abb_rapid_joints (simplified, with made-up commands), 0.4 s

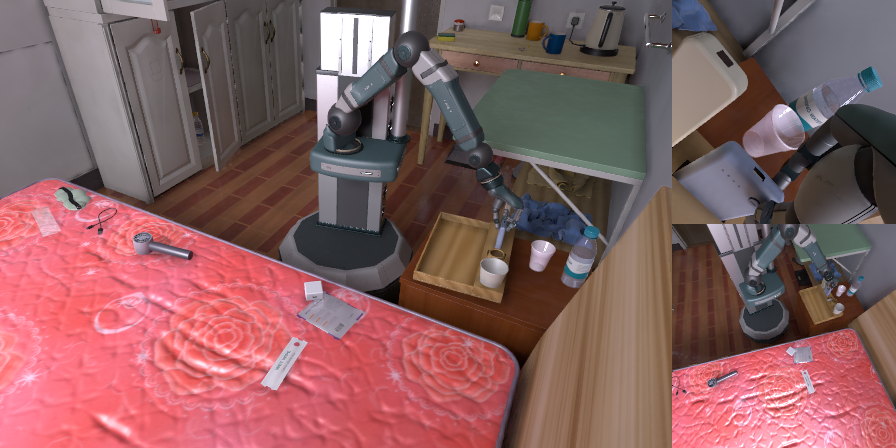R joints -70 35 107 0 -15, 254 556 118, 16 -2 -99, 13 99 0, 5, tips 15 32 125, 15 61 125, 6 44 66. Torso joints 310. Base. Camera 1474 367 906, -79 -22 -57, -27 96 1
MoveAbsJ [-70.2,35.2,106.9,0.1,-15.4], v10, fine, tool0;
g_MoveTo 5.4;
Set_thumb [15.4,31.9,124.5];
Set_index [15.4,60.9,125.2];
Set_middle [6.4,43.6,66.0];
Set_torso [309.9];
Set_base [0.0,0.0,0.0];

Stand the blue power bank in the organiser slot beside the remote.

MoveAbsJ [-70.2,35.3,106.8,0.1,-15.4], v10, fine, tool0;
g_MoveTo 12.8;
Set_thumb [15.7,25.9,124.6];
Set_index [15.4,67.0,125.4];
Set_middle [6.4,43.6,66.9];
